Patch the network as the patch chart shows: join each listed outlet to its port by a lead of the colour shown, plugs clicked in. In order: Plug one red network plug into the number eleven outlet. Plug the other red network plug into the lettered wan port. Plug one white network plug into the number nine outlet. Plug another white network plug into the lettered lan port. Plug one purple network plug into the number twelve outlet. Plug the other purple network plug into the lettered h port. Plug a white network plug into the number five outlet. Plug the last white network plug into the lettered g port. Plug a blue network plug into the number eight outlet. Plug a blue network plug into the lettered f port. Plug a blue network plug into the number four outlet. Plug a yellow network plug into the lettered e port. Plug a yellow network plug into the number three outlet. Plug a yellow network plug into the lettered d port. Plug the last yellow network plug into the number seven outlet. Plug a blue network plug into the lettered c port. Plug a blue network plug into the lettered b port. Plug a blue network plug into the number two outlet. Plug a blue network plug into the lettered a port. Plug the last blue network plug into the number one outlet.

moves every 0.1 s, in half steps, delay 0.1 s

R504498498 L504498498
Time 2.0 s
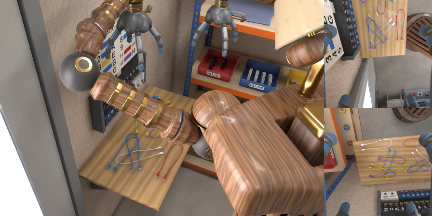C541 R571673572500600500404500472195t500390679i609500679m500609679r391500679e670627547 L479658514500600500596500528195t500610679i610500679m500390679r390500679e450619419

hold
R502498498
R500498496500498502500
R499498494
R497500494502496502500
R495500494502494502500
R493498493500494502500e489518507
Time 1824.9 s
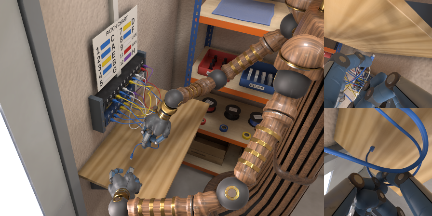C541 R494767486460590483577524441000t500512660i509500678m500475613r491500678e586731576 L473786456500548588457580457000t500467616i529500679m500508648r471500679e572717392

Lt500499504
Rt500501498 Lt500499503
Rt500502497
Rt500502497
Lt500499504
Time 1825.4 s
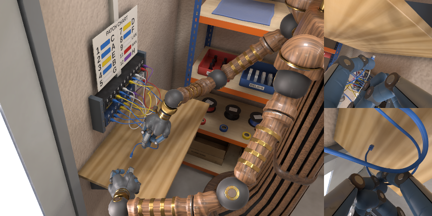C541 R494767486460590483577524441000t500511660i509500678m500475613r491499678e586731576 L473786456500548588457580457000t500467616i522500679m500508648r477500679e572717392

Lt500499505
Lt500499506
hold
Lt500499506
Rt500501500 Lt500499503
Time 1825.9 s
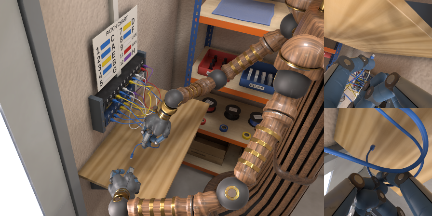C541 R494767486460590483577524441000t500512659i509500678m500475613r491500678e586731576 L473786456500548588457580457000t500467616i522500679m500508648r477500679e572717392

hold
Rt500500501
Rt500500501 Lt500499504
Rt500499502
Rt500499502 Lt500499505
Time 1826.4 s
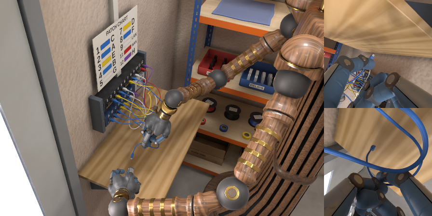C541 R494767486460590483577524441000t500512660i509500678m500475613r491500678e586731576 L473786456500548588457580457000t500467616i522500679m500508648r477500679e572717392

Lt500499506
Rt500502498
Rt500502497
Lt500499503
hold
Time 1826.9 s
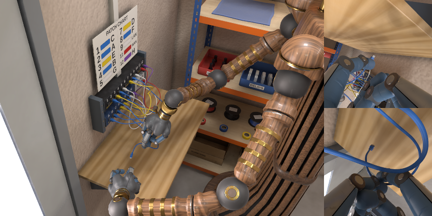C541 R494767486460590483577524441000t500511660i509500678m500475613r491500678e586731576 L473786456500548588457580457000t500467617i522500679m500508648r477500679e572717392

hold
Lt500499504
hold
Lt500499505
Rt500501500 Lt500499506
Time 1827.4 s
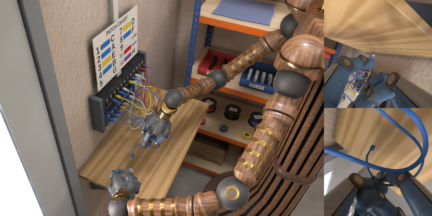C541 R494767486460590483577524441000t500511659i509500678m500475613r491500678e586731576 L473786456500548588457580457000t500467616i522500679m500508648r477500679e572717392

hold
Rt500500501 L502496504
Rt500500501 L503496510496498498500t500499503
Rt500500502 L502498520493496495500
Rt500499502 L501496532489494489500
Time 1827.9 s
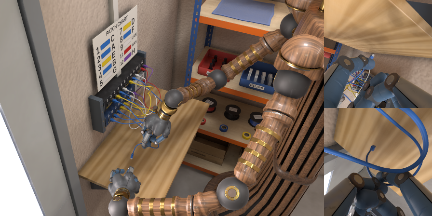C541 R494767486460590483577524441000t500512660i509500678m500475613r491500678e586731576 L473786457500549587458579456000t500467616i522500679m500508648r477500679e573717392

L500498542487494485500t500499504
Rt500501498 L500498550485494485500
Rt500502497 L503500554487494487500t500499505e480492506
L504500550489494491500t500499506e483496508
Rt500502498 L506500546493496493500e485496509
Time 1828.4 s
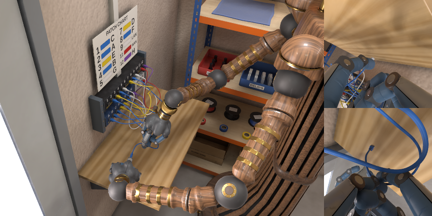C541 R494767486460590483577524441000t500511660i509500678m500475613r491499678e586731576 L473786469502559581471578444000t500467616i522500679m500508648r477500679e569713391

L508500539t500499506e487502511
L507502534t500499503e491508513
L509500529e493508513
Rt500501500 L508500525
L506500520t500499504
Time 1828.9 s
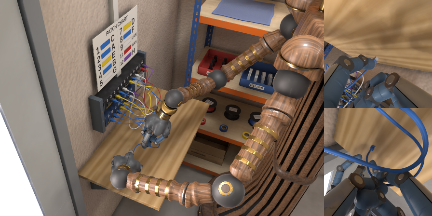C541 R494767486459590483577524441000t500512659i509500678m500475613r491500678e586731576 L474787479503561579475577442000t500467616i522500679m500508648r477500679e568714393

L505498514
Rt500500501 Lt500499505
L502498502t500499506
Rt500499502
Rt500499502 Lt500499506
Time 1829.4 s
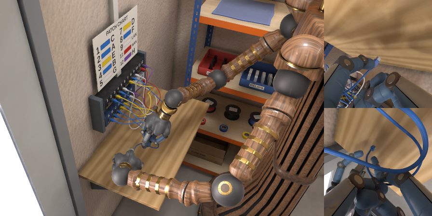C541 R494767486460590483577524441000t500512660i509500678m500475613r491499678e586731576 L474788482503561579475577442000t500467616i522500679m500508648r477500679e568714394

Lt500499503
Rt500501498
Rt500502497
Lt500499504
Rt500502498
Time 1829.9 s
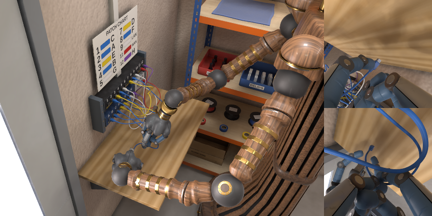C541 R494767486460590483577524441000t500511661i509500678m500476613r491499678e586731576 L474788482503561579475577442000t500467616i522500679m500508648r477500679e568714394

Lt500499505
Lt500499506
hold
Rt500501500
Lt500499503
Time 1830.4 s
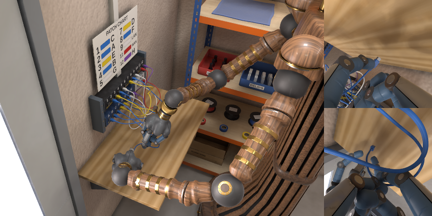C541 R494767486460590483577524441000t500512659i509500678m500475613r491500678e586731576 L474788482503561579475577442000t500467616i522500679m500508648r477500679e568714394

hold
Rt500500501
Lt500499504
Rt500499502
Rt500499502 Lt500499505
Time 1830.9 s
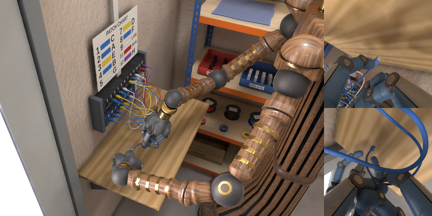C541 R494767486460590483577524441000t500512660i509500678m500475613r491500678e586731576 L474788482503561579475577442000t500467616i522500679m500508648r477500679e568714394

Lt500499506
Rt500501498
Rt500502497
Lt500499503
Rt500502498
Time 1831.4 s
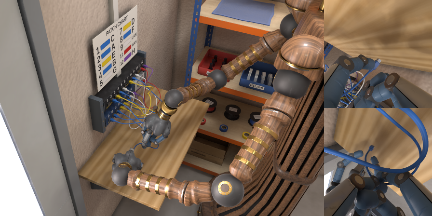C541 R494767486460590483577524441000t500511660i509500678m500475613r491500678e586731576 L474788482503561579475577442000t500467617i522500679m500508648r477500679e568714394

hold
Lt500499504
hold
Rt500501500 Lt500499505
Lt500499506
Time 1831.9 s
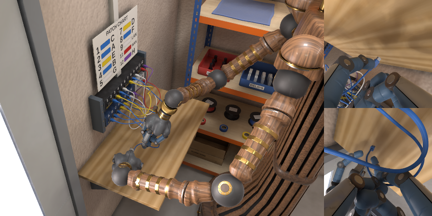C541 R494767486460590483577524441000t500512659i509500678m500475613r491500678e586731576 L474788482503561579475577442000t500467616i522500679m500508648r477500679e568714394

hold
Rt500500501
L504498502498500500500t500499503
Rt500499502 L504498504
Rt500499502 L505498508
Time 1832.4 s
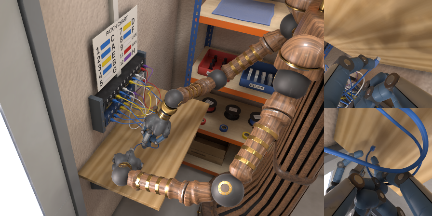C541 R494767486460590483577524441000t500512660i509500678m500475613r491500678e586731576 L474788482503561579475577441000t500467616i522500679m500508648r477500679e568714393

L507498511t500499504
Rt500501498 L509498515498498502500
Rt500502497 L512498517t500499505
L512498517498500500500t500499506
Rt500502498 L510500517498500500500
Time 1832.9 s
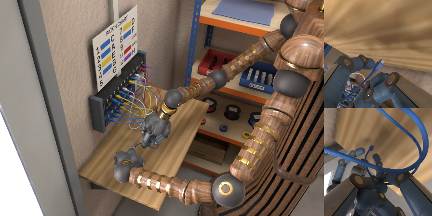C541 R494767486460590483577524441000t500511660i509500678m500475613r491500678e586731576 L476788485502562578474576440000t500467616i522500679m500508648r477500679e568714393

L508498517
L505498514t500499503
L503498510
Rt500501500 L505498508
L505498506t500499504
